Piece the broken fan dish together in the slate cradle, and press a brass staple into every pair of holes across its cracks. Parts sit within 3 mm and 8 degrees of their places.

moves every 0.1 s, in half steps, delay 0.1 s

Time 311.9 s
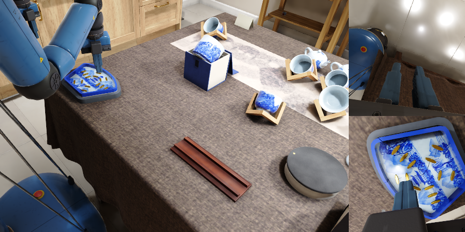C541 R438632462500600500406500467000e424589384 L362631514500600500558500582022e347593438

R435480579500500500540
R438480572500500500540
R452484555500500500540
R475492529502500501540
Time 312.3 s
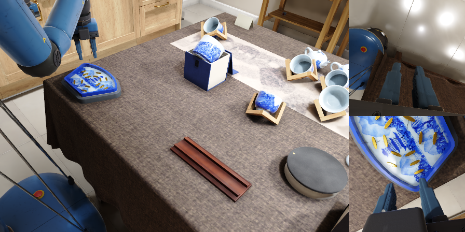C541 R424628479500600499406500467053e421582401 L362631514500600500558500582022e347593438

R494498508502500501540
hold
hold
hold
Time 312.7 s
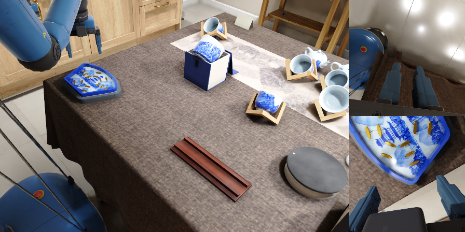C541 R423627480500600500406500467093e421582402 L362631514500600500558500582022e347593438

hold
R500498500
R500490500e500490500 L500490500e500490500
R500474500e500474500 L500474500e500474500
